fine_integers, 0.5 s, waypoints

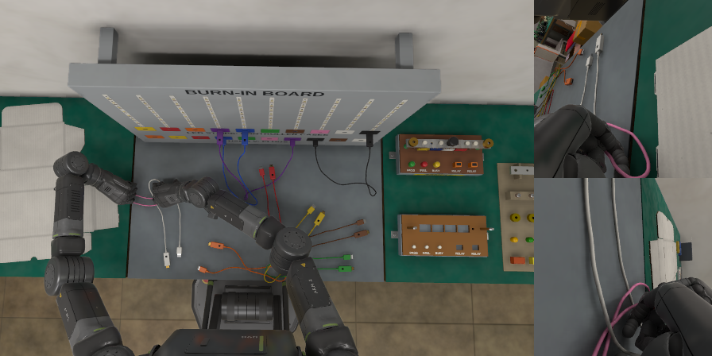R 438 254 0, 51 35 -78, -57 82 0, 7, tips 17 30 106, 18 62 107, 6 44 74, -10 40 66, -22 39 60. L 427 365 3, 22 -27 -94, 77 64 0, 0, tips 16 -42 107, 19 -51 108, 7 -45 63, -10 -43 56, -22 -42 51. Base. Camera 308 -67 1275, 13 -1 -99, 1 -100 1
43768,25446,15,-7431,23763,2580,733,1682,3048,10600,1796,6193,10690,642,4369,7424,-966,4021,6624,-2164,3906,5983,42681,36523,308,12004,25490,-2160,0,1627,-4167,10706,1915,-5074,10829,663,-4485,6257,-1008,-4317,5583,-2179,-4175,5098,0,0,0

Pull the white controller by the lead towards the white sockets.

43867,25264,-181,-7445,23789,2530,0,1873,4498,10015,2045,4769,10190,648,4369,6884,-962,4022,6107,-2046,3909,5639,42623,36507,376,11834,25579,-2160,0,1967,-5525,9801,2268,-3757,9887,662,-4489,6252,-1023,-4345,5561,-2111,-4089,5182,16,0,1
